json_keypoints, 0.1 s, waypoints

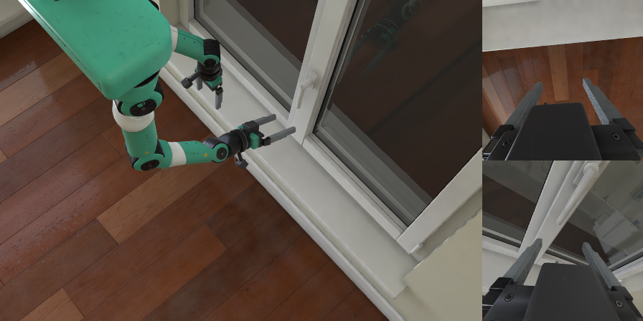R 406 -300 650, 95 -16 -27, -2 -90 44, 80. L 331 -52 569, 0 0 -100, 0 -100 0, 80. Base. Camera -339 -827 2316, 31 28 -91, 75 -66 5
{"right": {"points": [292.2, -281.3, 683.1, 407.2, -255.6, 628.2, 404.8, -345.4, 672.3]}, "left": {"points": [331.3, -52.0, 689.5, 331.4, -102.1, 569.5, 331.4, -2.1, 569.4]}, "base": [0.0, 0.0, 0.000]}

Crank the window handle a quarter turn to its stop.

{"right": {"points": [287.1, -275.3, 690.8, 404.5, -240.7, 646.9, 404.5, -331.2, 689.4]}, "left": {"points": [331.1, -52.4, 689.8, 331.3, -102.6, 569.9, 331.3, -2.6, 569.8]}, "base": [-0.1, 0.0, 0.000]}
